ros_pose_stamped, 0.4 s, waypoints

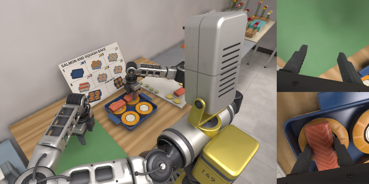R 526 -65 44, 0 0 -100, -100 -10 0, 43. L 376 300 122, 0 0 -100, 64 -77 0, 62. Base. Camera -89 412 755, 57 -50 -65, -64 -77 3
right_pose: {position: {x: 0.5263, y: -0.0653, z: 0.0435}, orientation: {x: -0.740, y: 0.672, z: -0.002, w: 0.000}}
right_gripper: {position: 0.0427}
left_pose: {position: {x: 0.3758, y: 0.2999, z: 0.1217}, orientation: {x: -0.940, y: -0.341, z: -0.001, w: 0.000}}
left_gripper: {position: 0.0618}
base: {forward: 0.0000, left: 0.0000, turn_left: 0.000}

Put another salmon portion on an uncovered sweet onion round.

right_pose: {position: {x: 0.5259, y: -0.0654, z: 0.0436}, orientation: {x: -0.740, y: 0.672, z: -0.002, w: 0.000}}
right_gripper: {position: 0.0597}
left_pose: {position: {x: 0.3758, y: 0.2999, z: 0.1217}, orientation: {x: -0.940, y: -0.341, z: 0.000, w: 0.000}}
